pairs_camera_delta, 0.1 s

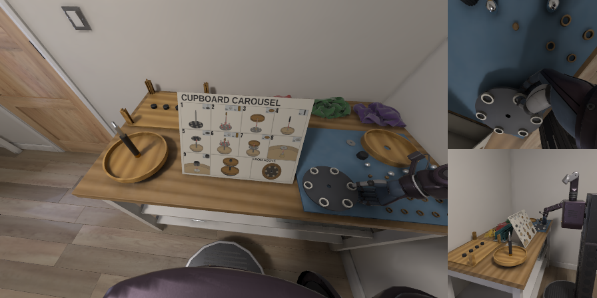R 437 127 505, -83 -1 56, 41 67 62, 2, tips 14 39 98, 17 53 103, 3 54 103, -10 55 102, -23 58 92. Base. Head 6 52. Camera 523, 0 -62 -78

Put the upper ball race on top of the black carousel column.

position x=+2 y=-3 z=-4 rotation rx=+2.5 ry=-4.5 rz=+7.3 grip=-2 thumb thumb_x=+0 thumb_y=+2 thumb_z=+0 index index_x=+0 index_y=-5 index_z=-1 middle middle_x=+0 middle_y=-3 middle_z=+0 ring ring_x=+0 ring_y=-1 ring_z=+0 little little_x=+0 little_y=-5 little_z=+0 | base forward=+0 left=+0 turn_left=+0.0
